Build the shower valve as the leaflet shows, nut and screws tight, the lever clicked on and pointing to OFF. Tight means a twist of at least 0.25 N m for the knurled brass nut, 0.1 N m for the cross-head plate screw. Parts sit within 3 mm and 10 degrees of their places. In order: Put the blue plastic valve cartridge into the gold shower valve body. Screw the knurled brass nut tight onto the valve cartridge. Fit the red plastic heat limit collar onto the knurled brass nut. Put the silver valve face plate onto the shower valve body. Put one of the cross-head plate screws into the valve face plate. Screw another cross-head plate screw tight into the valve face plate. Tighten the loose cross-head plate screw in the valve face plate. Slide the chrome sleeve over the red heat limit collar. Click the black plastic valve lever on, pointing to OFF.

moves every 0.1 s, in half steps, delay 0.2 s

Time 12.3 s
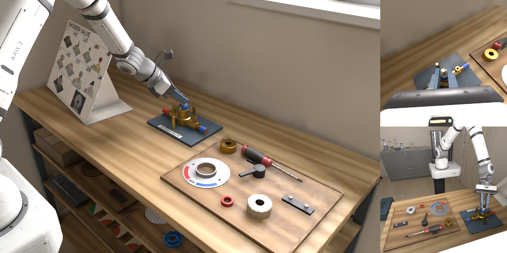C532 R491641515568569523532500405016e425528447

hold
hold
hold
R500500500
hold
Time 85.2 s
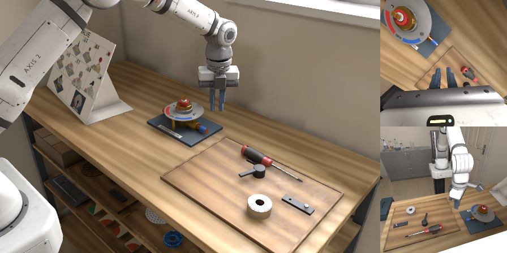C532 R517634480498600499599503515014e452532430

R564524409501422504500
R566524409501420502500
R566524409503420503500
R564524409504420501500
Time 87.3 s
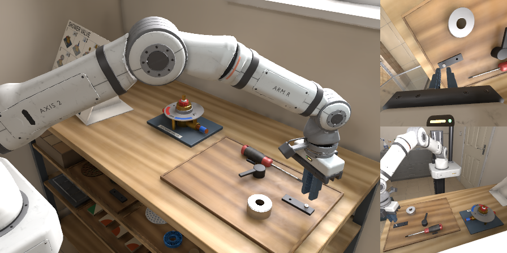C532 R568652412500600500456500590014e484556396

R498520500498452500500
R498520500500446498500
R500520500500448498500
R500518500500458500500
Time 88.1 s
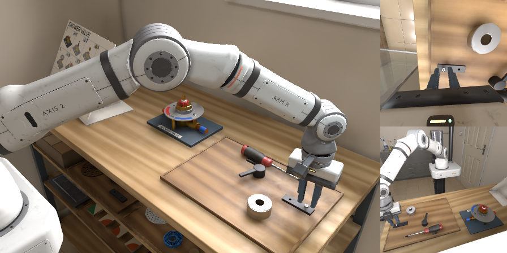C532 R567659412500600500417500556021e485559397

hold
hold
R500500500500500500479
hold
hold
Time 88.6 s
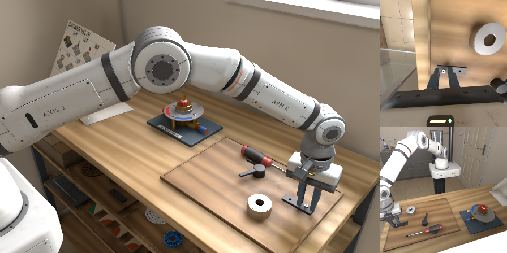C532 R567661412500600500417500555021e485560397

hold
R498496500
R497476503
R491452512500496500500
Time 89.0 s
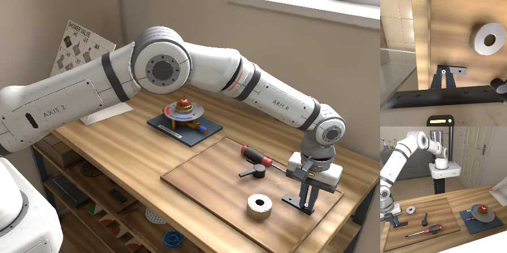C532 R567661412500600500417500555009e485560397

R470442538500482502500
R446446565499466504500
R431454586499448504500
R425460592499436504500
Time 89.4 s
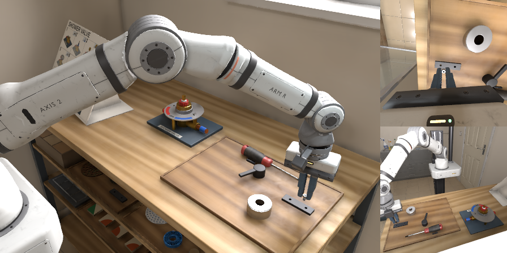C532 R565653415500600500414500551009e482554398

R425466594499428506500
R424470596499426506500
R424472598501424504500
R422472598501424502500
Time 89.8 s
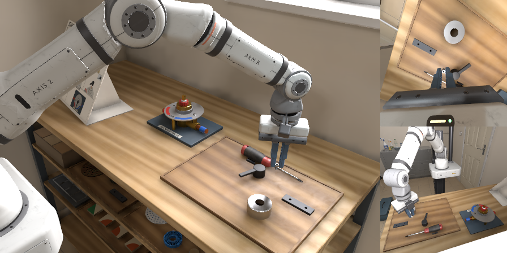C532 R550645434497600499400497509009e473542408

R424472596501424502500
R424474596501424502500
R424474596503424503500
R424474596504424501500
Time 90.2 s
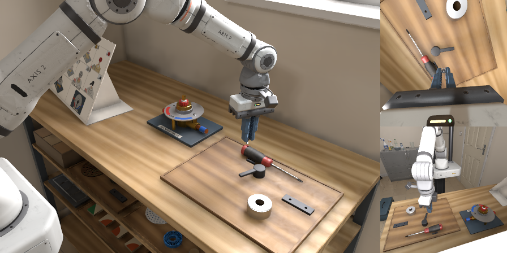C532 R533639455496600497411495454009e463535418

R426472599504424499500
R426472599504422499500
R424474596505422497500
R426474597505424497500
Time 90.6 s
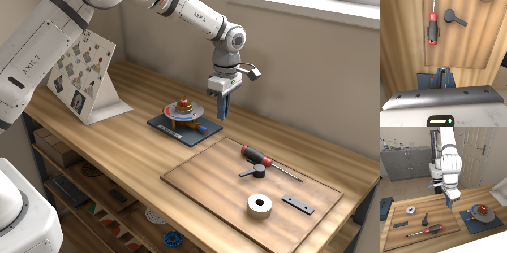C532 R517633476497600497450496413009e453531427

R424478598505424497500
R426484599505424495500
R426492599505424495500
R427500593503428497500
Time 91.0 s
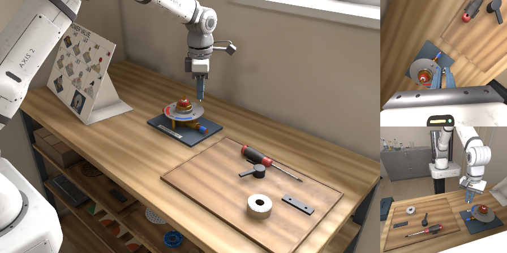C532 R499627499500600500512500401009e442529437

R436518583500440498500
R447536569500454500500
R463552546498470501500
R479560526497484503500
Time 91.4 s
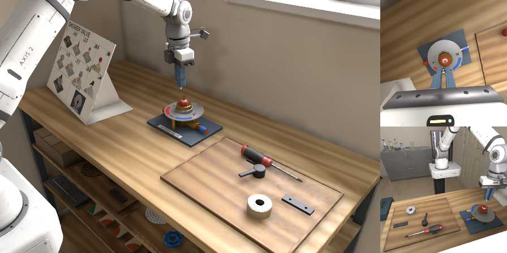C532 R486628516502600502554500416009e437532444

R492558508497494503500
R500548502
R500536500
R500526498
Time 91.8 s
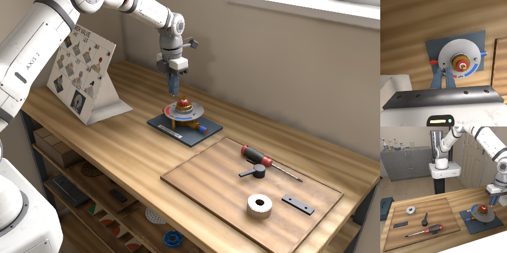C532 R481640523500600500566500425009e437540451

R500514498
hold
hold
hold
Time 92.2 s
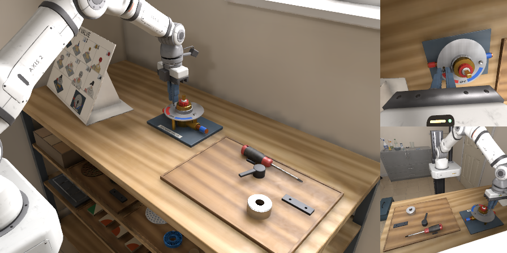C532 R481646523499600499566500425009e438543453

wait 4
R500504498
R500508498
R500512500
R500512500
R500512500
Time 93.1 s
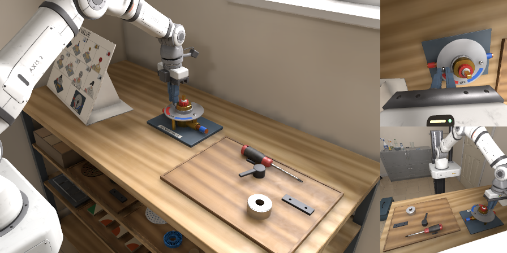C532 R481647523499600500566500425009e438543453

R500508500
R500506500
R500506500
hold
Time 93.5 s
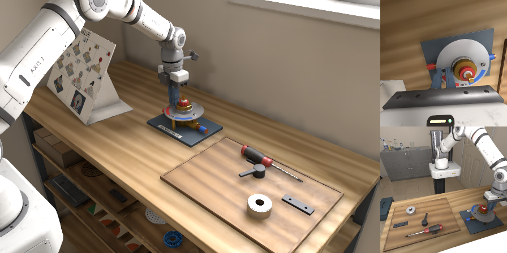C532 R481649523499600500566500425009e438545454

R500508500
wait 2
R500504500500530500500
R500500500500564500500
R500500500500592500500
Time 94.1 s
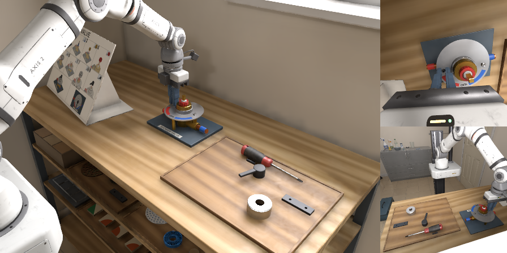C532 R481649523499600500564500423009e439545454

R500500498501608502500
R500500500501616502500
R500500500501616502500
R500500500500616500500
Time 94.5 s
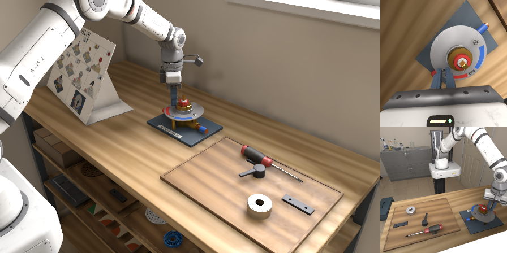C532 R481649523499600500500500400009e438544453

R500500500500618502500
R498500500501618502500
R498500500501618502500
R498500500501618502500
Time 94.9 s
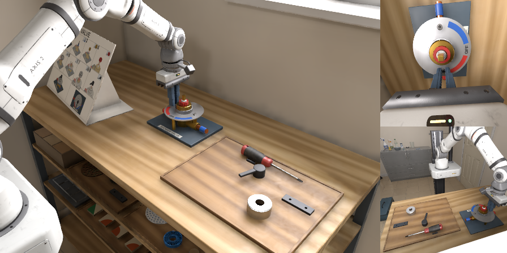C532 R481649523500600500424500435009e438544453

R498500500500618502500
R498500500500618502500
R498500500501618502500
R500500500501618502500
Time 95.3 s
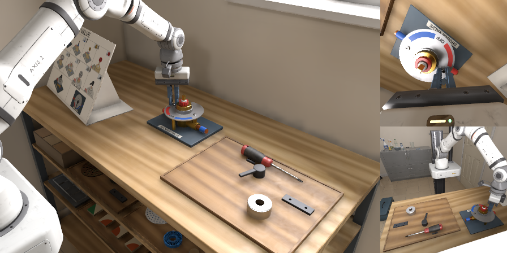C532 R481649523501600500401501516009e438544453

R500500500501618504500
R500500500501618504500
R500500500501618502500
R500500500502618500500
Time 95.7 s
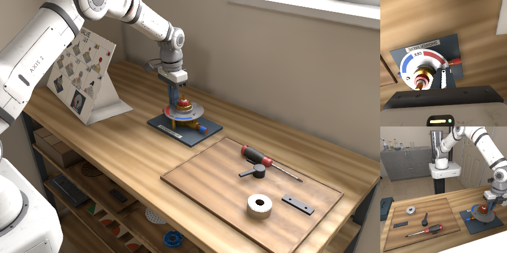C532 R481649523500600500448500585009e438544453

R500500500502618500500
R500500500501618502500
R500500500501618502500
R500500500501618502500
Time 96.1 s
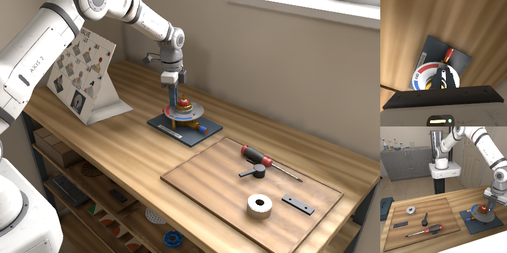C532 R481650523500600500531500595009e438544453

R500500500500618502500
R500500500500618502500
R500500500500614502500
R500500500500596502500
